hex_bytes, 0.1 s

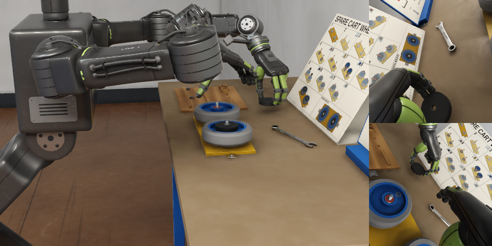R 92 393 1471, 4 100 3, 79 -5 61, 96, tips 15 -32 111, 21 125 111, 4 126 112, -12 127 108, -30 122 87. L 238 473 1683, 0 100 -1, -58 0 82, 51, tips 15 -14 125, 24 -80 125, 6 -80 125, -10 -43 56, -22 -42 51. Base. Camera 508, -1 31 95, 100 2 0

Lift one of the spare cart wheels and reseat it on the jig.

8F88A68298017FE7C00008008008008008008008008008008008008008008008008008008008008008009D9800800800800800800800800800800800800800800800800800800
